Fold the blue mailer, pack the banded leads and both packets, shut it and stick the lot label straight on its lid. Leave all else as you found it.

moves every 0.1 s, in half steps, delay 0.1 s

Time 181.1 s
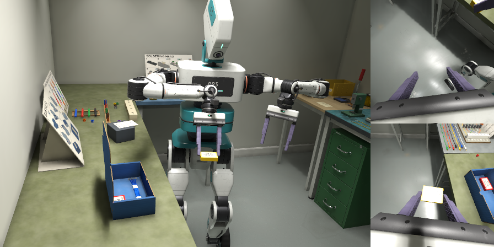C521 R535654542504583444400500493068e458596567 L609653572485596477408495539095e672600639

B494499550
B495499541
B496500532
R497500499 B497500522
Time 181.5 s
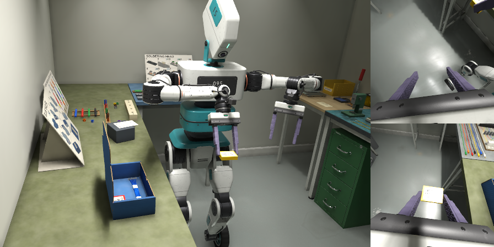C521 R554654546513583446403500477068e474596558 L621653588489596475403495524095e673600664

L499500498 B499500512
R497500499 B502500504
B508500501
B517500501
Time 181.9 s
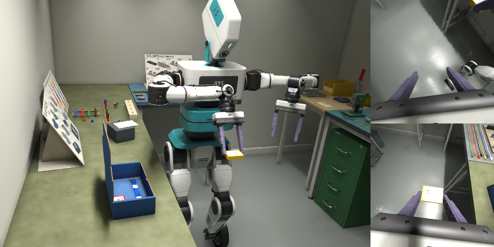C521 R558654548515583446404500473068e478596556 L624653592491596475402495519095e673600670

B527500503
B535500505
B542501506
B549501506
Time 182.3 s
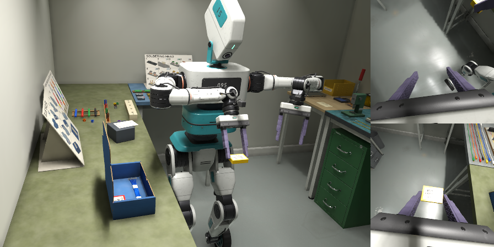C521 R563654537516583446404500472068e482596545 L628653583491596474402496519095e676600661

B555500507
B560500508
B564500509
B566501509
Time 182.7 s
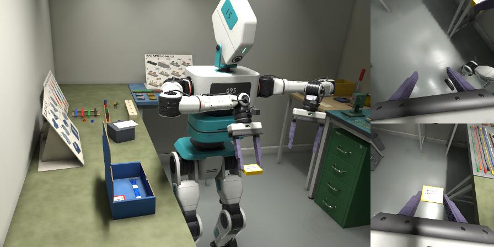C521 R573654515517583447405500470068e492596522 L638653562491596474401496516095e684600641

B567501509
B567501508
B567500508
B565500508
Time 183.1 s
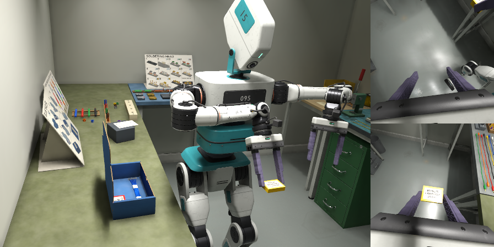C521 R587654488518583447406500467068e506596492 L650653536492596474401495514095e694600617

B561500508
B556501508
B550501507
B544500506
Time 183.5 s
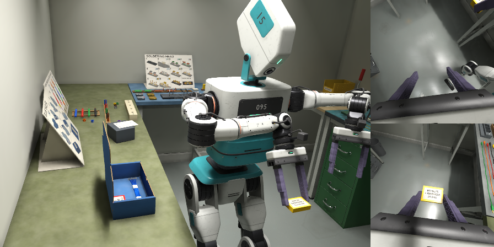C521 R600654463520583448406500465068e519596465 L662653513493596474401495511095e704600595

B537500505
B529500504
B520500502
B511500501
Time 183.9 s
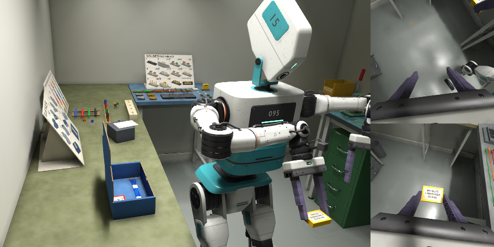C521 R608654448521583448407500463068e527596449 L670653499493596474401495510095e710600581

B504500500
B500500495
B499500489
B500500482
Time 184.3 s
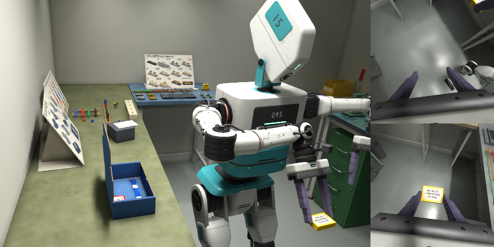C521 R609654445520583448407500464068e528596446 L670653496493596474401495510095e712600578

B500500476
L499500498500502500500 B500500469
B501500463
R497500499 B501500457
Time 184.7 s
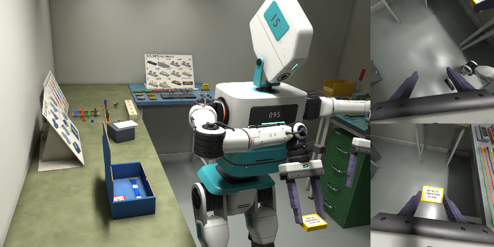C521 R601654443517583447404500471068e520596450 L666653489491596475402495518095e713600568

B500500452
B500500447
L498500501 B500500442
B500500437
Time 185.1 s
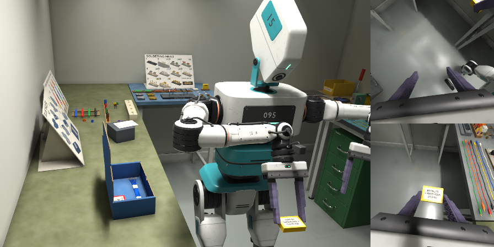C521 R583654441509583445401500485068e504596459 L654653477487596476405495532095e712600548

B500500433
B500500430
B500500427
L499500498 B500500424
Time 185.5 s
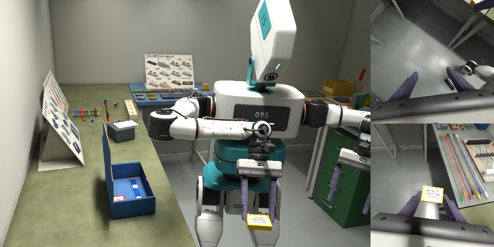C521 R559654441497583444400500505068e485596476 L635653462483596479414495551095e707600519

R498500501 B500500421
B500500419
B500500418
B500500418
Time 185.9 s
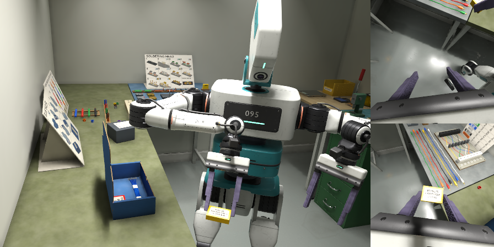C521 R530654448484583446404500529068e468596500 L610653450478596484429495570095e693600488

B500500418
R500500500501502502500 B500500418
B500500418
R500498500500500500500 B500500420
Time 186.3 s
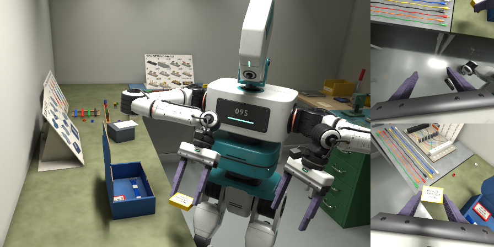C521 R504654463470583453415500553068e456596528 L581653444475596490449495586095e671600460

B500500422
B500500424
R502500499 B500500427
B500500431
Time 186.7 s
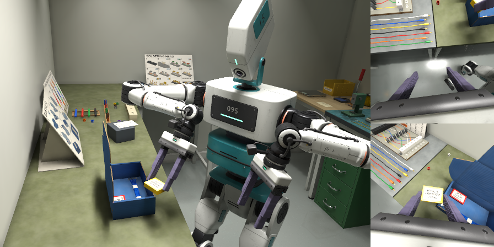C521 R482654483460583461431500572068e452596558 L553653446473596497472495596095e644600439

B500500434
B500500438
B500500443
L502500499 B500500449
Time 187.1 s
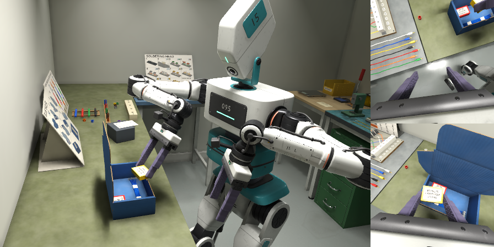C521 R469654504453583470447500585068e455596583 L530653453473596502492495600095e618600427

B500500454
B500500459
B500500465
B500500471
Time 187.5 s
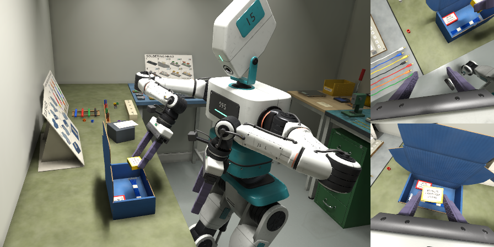C521 R462654520449583478460500592068e460596600 L515653460474596506507495600095e599600422

R501500497 L502500499 B500500477
B500500484
B500500490
hold
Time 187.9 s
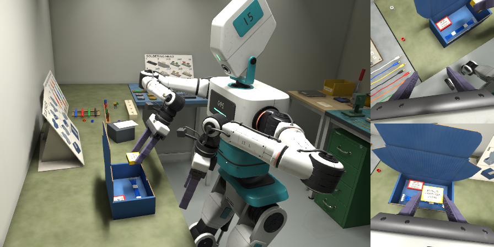C521 R459654528447583482467500594068e463596608 L508653465474596508514496599095e589600421

hold
R498502501
R490510502
R479520507
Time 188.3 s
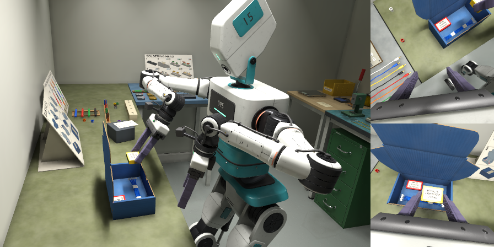C521 R459654528447583482468500595068e463596609 L507653465474596508515495599095e588600421

R463532511500502500500
R453542513
R454554508500502500500
R456562503498502501500
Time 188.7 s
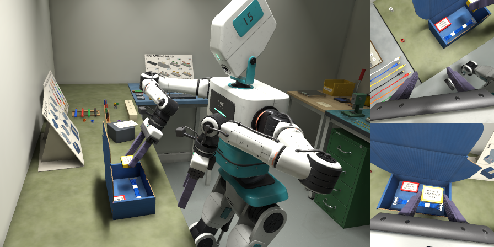C521 R452661530447583483469500595068e463601613 L507653465474596508515495599095e588600421

R462566496e500530506
R466568492
R475566491
R482564494
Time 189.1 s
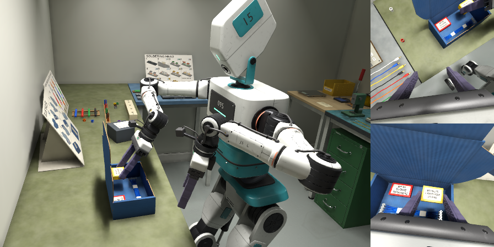C521 R443676530447583483469500595068e463608614 L507653465474596508515496599095e588600421

R490550496
R495534498
R500518500
R500504500
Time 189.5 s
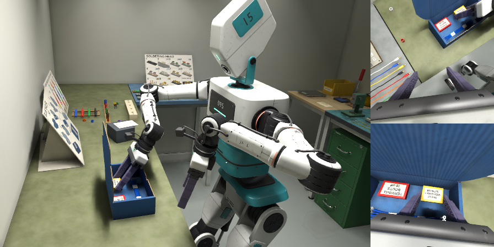C521 R440687529447583483469500595068e464614613 L507653465474596508515495599095e588600421

hold
hold
R500500500500500500512 L486494502497508499460
L469486504496516495460
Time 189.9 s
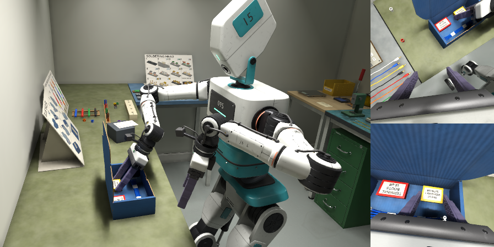C521 R440688529447583483469500595068e464615613 L507653465474596508515496599095e588600421

L450478505492526492460
R500498500 L436470507490534491500
R500482500e498484496 L423464508487542490460
R504462500e496470502 L414460507487546488468
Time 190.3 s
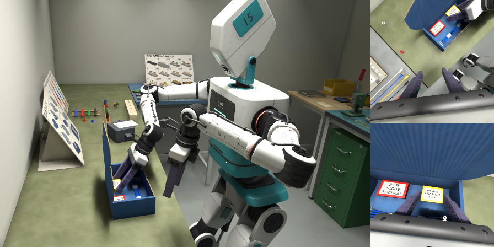C521 R440687529447583483469500595080e464615613 L495647466482598507537500593055e572598422

R512436502 L412460506486548486500
R520414507 L412460508484548487500
R529398512504496498500 L412458508485548489500e397460566
R530394525506490498500 L413458503485548489500
